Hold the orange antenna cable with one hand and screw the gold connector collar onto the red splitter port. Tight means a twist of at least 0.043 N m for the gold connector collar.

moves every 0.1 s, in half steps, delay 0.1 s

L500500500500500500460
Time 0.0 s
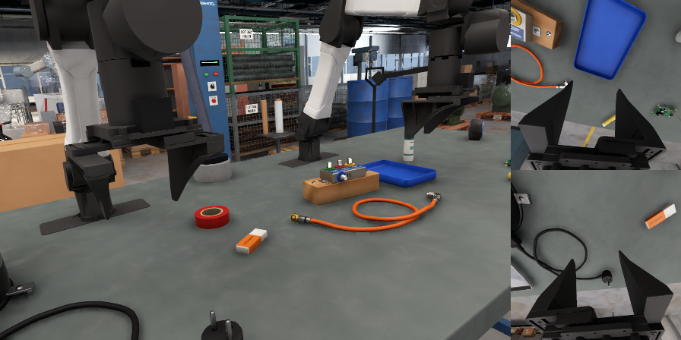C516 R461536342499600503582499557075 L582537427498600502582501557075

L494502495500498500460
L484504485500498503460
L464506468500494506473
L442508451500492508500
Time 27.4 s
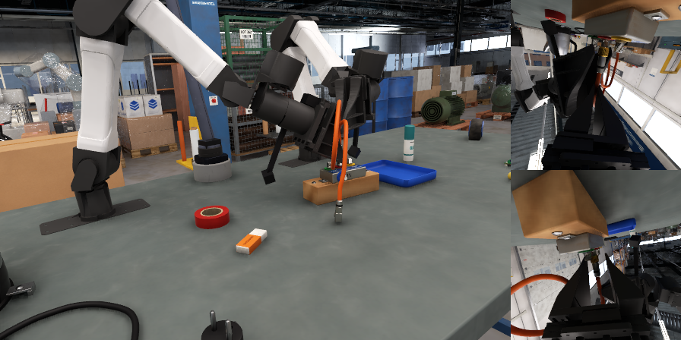C516 R537546416586547521477497597031 L537532414442513420581497441006

hold
hold
hold
R505500497499500499486
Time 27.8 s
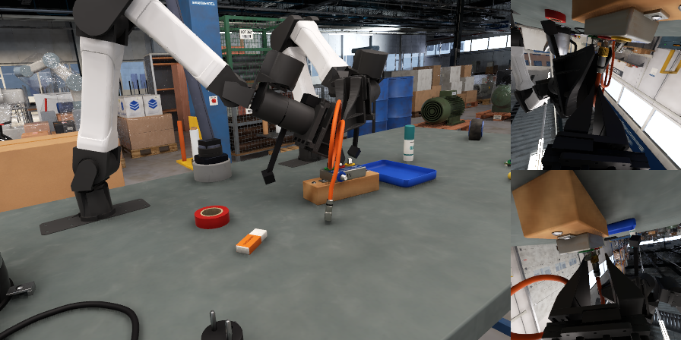C516 R537546416586547521477497597031 L537532414442513420581497441006

R505498494
R506496484497502497500
R512494478497504497500
R527496484498504496500
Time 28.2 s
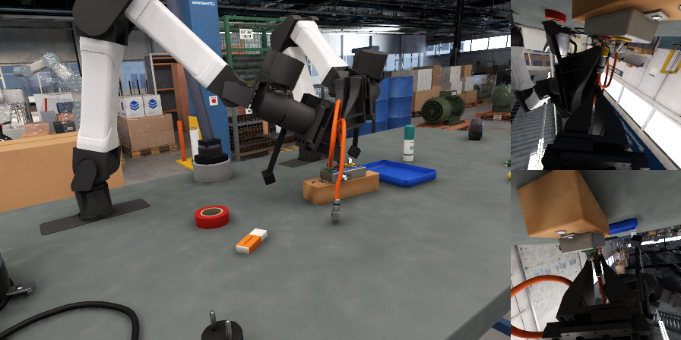C516 R537546414586547520478498598017 L537532414442513420581497441006

R541498494498502496500
R525502511501498499500
R494506527504494501500
R471506520
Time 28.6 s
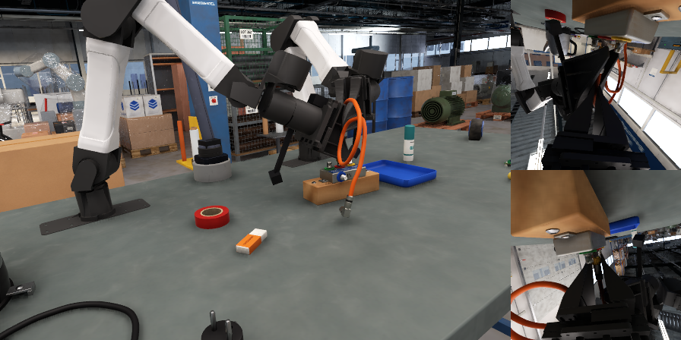C516 R541546416586546522476497597017 L537532414442513420581497441006

R461504508
R478496488497502500500
R507488477496506499500
R532488483
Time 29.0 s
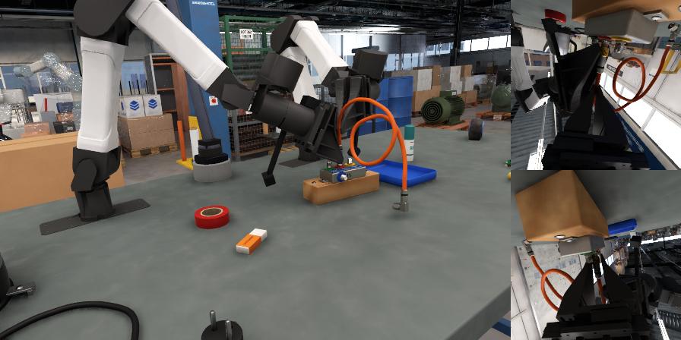C516 R537547415586546521478498597017 L537532414442513420581497441006

R541490496
R524496516501498499500
R493502529503494500500
R470502521503494500500
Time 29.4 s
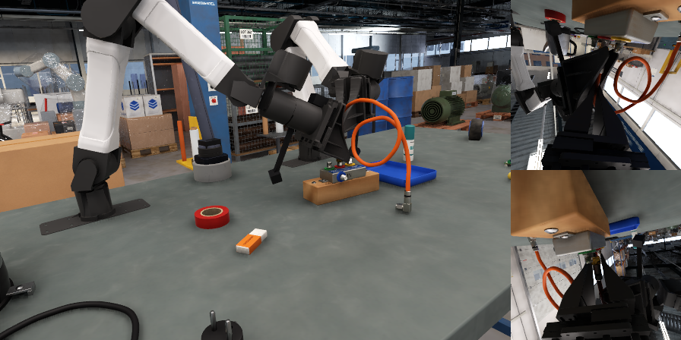C516 R541546416586547522477497597017 L537532414442513419581497441006

R456500507
R474496487500500500500
R507490474497504497500
R531492480497504497500
